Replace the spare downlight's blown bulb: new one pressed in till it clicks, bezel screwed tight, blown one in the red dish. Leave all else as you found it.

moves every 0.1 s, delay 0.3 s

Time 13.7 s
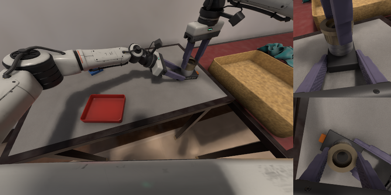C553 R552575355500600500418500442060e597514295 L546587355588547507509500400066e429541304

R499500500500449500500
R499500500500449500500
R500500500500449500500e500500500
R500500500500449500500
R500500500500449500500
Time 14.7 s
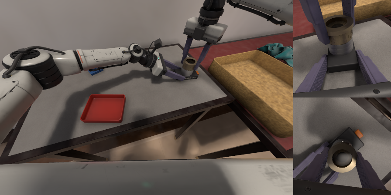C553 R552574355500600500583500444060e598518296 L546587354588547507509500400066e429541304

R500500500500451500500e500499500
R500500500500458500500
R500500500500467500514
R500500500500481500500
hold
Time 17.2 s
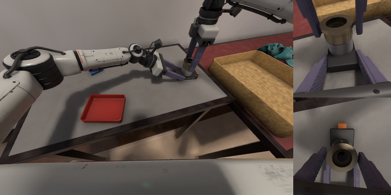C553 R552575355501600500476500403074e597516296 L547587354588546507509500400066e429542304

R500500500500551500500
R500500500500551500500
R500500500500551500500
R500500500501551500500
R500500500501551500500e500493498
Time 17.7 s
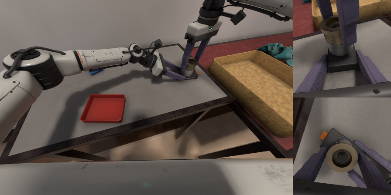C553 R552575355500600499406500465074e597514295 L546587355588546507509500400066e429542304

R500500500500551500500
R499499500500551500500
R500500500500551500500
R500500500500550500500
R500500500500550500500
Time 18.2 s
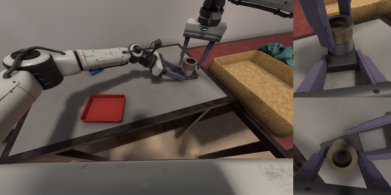C553 R552575355500600500418500557074e597511295 L547587354588546507509500400066e429542304

R500500500500551500500
R500500500500550500500e499492497
R500500500500542500500
R500500500500532500500
R500501500500519500500
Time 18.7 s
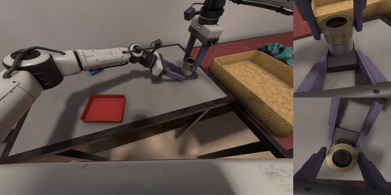C553 R552575355500600500499500600074e596509294 L546587355588546507509500400066e429541304

hold
hold
R500499500500499500472
hold
hold
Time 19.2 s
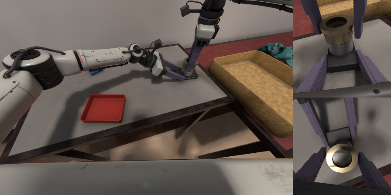C553 R552575355500600500530500595074e596507294 L547587355588547507509500400066e429541304

hold
hold
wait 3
R500500500500487500500
R500500500500473500500
R500500500500462500500
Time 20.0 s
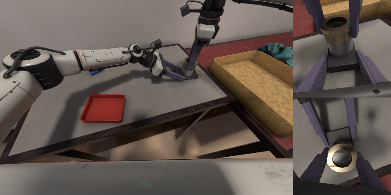C553 R552574355500600500530500596060e596507294 L547587354588546507509500400066e429542304

R500500500500454500500
R500500500500450500500
R500500500500449500500
R500500500500449500500 L500500500500500501500
R500500500500449500500
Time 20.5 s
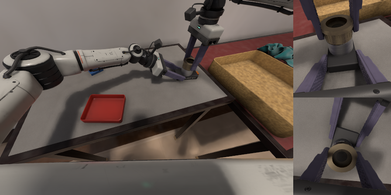C553 R552574355500600500458500591060e597510294 L547587354588546508509500400066e429542304

R500500500500449500500e499501501
R500500500500449500500
R500500500500449500500
R500500500500449500500
R500500500500449500500
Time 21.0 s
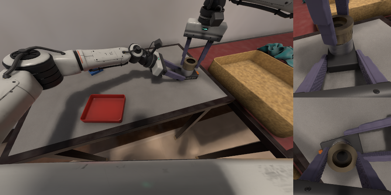C553 R552574355500600500401500517060e597512295 L547587355588546508509500400066e429541304

R500500500500449500500
R500500500500449500500
R500500500500449499500
R500500500500449499500e499500501
R500500500500449500500
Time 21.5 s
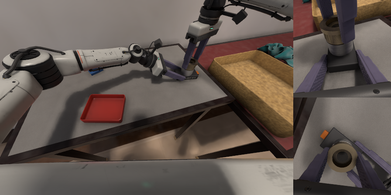C553 R552574355500600500430500428060e597515295 L547587354588546508509500400066e429541304

R500500500500449500500
R500500500500449499500
R499500500500449499500
R500500500500449500500
R500500500500449500500
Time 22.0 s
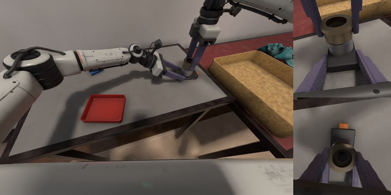C553 R552574355500600500520500402060e597517296 L546587354588546508509500400066e429542304

R500500500500449500500
R500500500500449500500e500500500
R500500500500449500500
R500500500500449500500
R500500500500450500500
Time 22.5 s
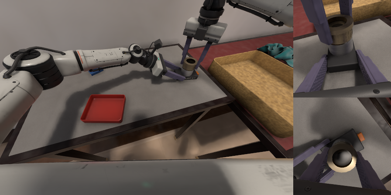C553 R552574355500600500592500461060e597518296 L547587354588546508509500400066e429542304

R500500500500457500500
R500500500500467500514
R500500500500482500500
hold
hold
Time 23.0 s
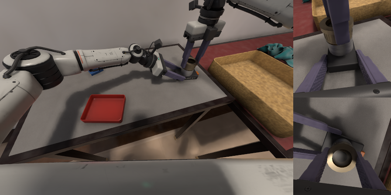C553 R552574355500600500591500542060e598519296 L547587354588547508509500400066e429541304

R500500500500500500500
hold
R500500500500502500500
R500500500500513500500
R500500500500526500500
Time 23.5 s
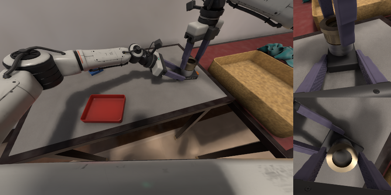C553 R552574355500600500589500546074e598520296 L547587355588547508509500400066e429541304

R500500500500538500500e500496499
R500500500500547500500
R500500499500550500500
R500500499500551500500
R500500500500551500500
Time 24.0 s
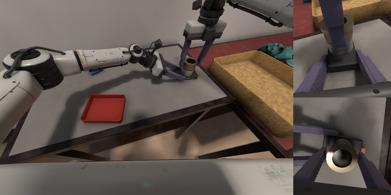C553 R552574355500600500600500493074e598518296 L547587355588547508509500400066e429541304

R500500500500551500500e499495499
R500500500500551500500
R500500500500551500500
R500500500500551500500
R500499500501551500500
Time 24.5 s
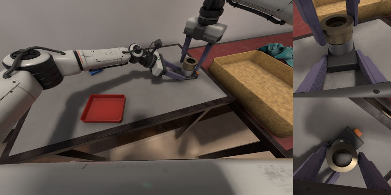C553 R552574355501600500551500414074e597516296 L547587355588546508509500400066e429541304

R500500500501550500500
R500500500500550500500e500495498
R500500500500551500500
R500500500500551500500
R500500500500551500500
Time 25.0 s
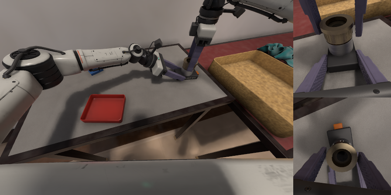C553 R552574355501600500459500409074e597515296 L547587355588547508509500400066e429541304

R500500500500551500500
R500500500501551500500
R500500500501551500500e501495498
R500500500500551500500
R500500500500550500500
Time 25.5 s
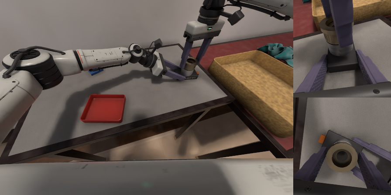C553 R552574355500600500402500483074e597513295 L547587354588547508509500400066e429541304

R500500500500550500500
R500500500500550500500e499493498
R500500500500543500500
R499499500500532500500
R500500500500518500500
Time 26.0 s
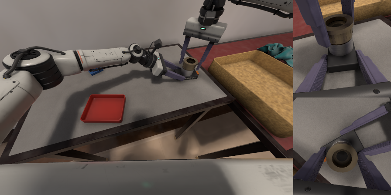C553 R552574355500600500429500570074e596511294 L547587354588547508509500400066e429541304

hold
hold
R500500500500499500472
hold
R500500500500500500500
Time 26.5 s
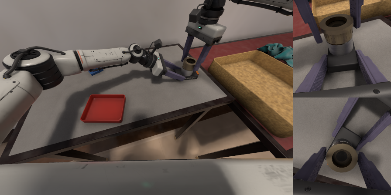C553 R552574355500600500454500589074e596510294 L547587355588547508509500400066e429541304

hold
hold
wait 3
R500500500500487500500
R500500500500473500500
R500500500500461500500
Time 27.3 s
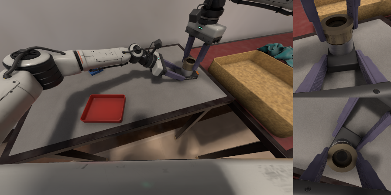C553 R552574355500600500454500589060e596510294 L546587355588547508509500400066e429541304

R500500500500453500500
R500500500500450500500
R500500500500450500500
R500500500500449500500
R500500500500449500500e500501500
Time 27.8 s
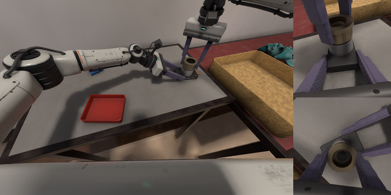C553 R552574355500600500406500534060e597512295 L546587355588546508509500400066e429542304

R500500500500449500500
R500500500499449500500
R500500500499449500500
R500500500500449500500
R500500500500449500500
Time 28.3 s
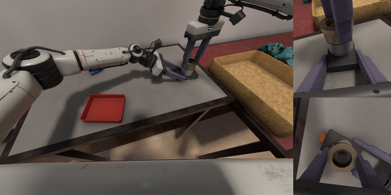C553 R552574355500600500419500442060e597514295 L546587355588546508509500400066e429541304

R500500500500449500500
R499500500500449500500
R500500500500449499500e499500501
R500500500500449499500
R500500500500450499500
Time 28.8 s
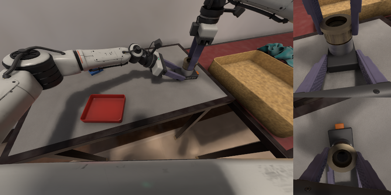C553 R552574355500600500501500400060e597516296 L546587355588546508509500400066e428541304

R500500500500450499500
R500500500500449499500
R500500499500449499500
R500500499500449499500
R500500500500449499500
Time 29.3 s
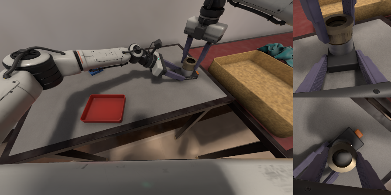C553 R552574355500600500583500444060e598518296 L546587354588546508509500400066e429542304

R500500500500450499500e499499500
R500500500500458500500
R500500500500468500514
R500500500500481500500
hold
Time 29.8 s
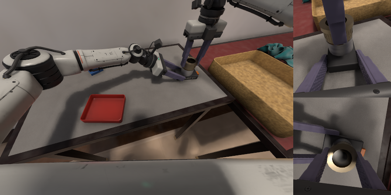C553 R552574355500600500595500531060e598519296 L547587354588547508509500400066e429541305

hold
hold
hold
R500500500500502500500
R500500500500513500500
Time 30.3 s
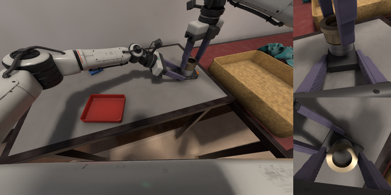C553 R552574355500600500589500547074e598519296 L547587354588547508509500400066e429541304

R500500500500526500500
R500500500500538500500
R500499500500547500500
R500499500500550500500
R500500500500551500500e499495500
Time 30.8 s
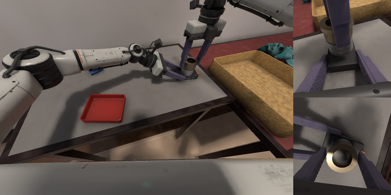C553 R552574355500600500599500512074e598519296 L547587354588547507509500400066e429541304

R500500500500551500500
R500500500500551500500
R500500500500551500500
R500500500500551500500
R500500500500551500500
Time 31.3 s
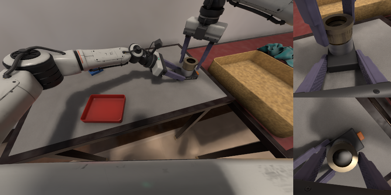C553 R552574355500600500567500426074e597517296 L547587354588547507509500400066e429541305

R500500500500551500500e500494498
R500500500500551500500
R500500500500550500500
R500500500500550500500
R500500500501551500500
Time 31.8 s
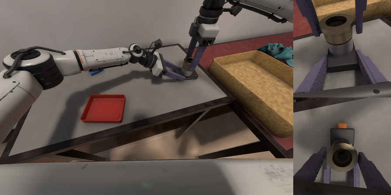C553 R552574355501600499476500403074e597515296 L547587354588547507509500400066e429541304

R500500500501551500500
R500500500500551500500
R500500500500551500500e499494498
R500500500500551500500
R500500499500551500500
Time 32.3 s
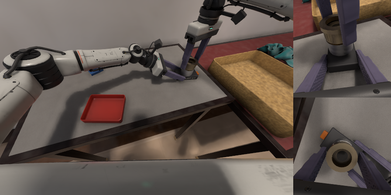C553 R552574355500600499407500464074e597514295 L547587354588547507509500400066e429541304

R500500500500551500500
R500500500500550500500
R500500500500549500500
R500500500500542500500
R500499500500533500500e499494499
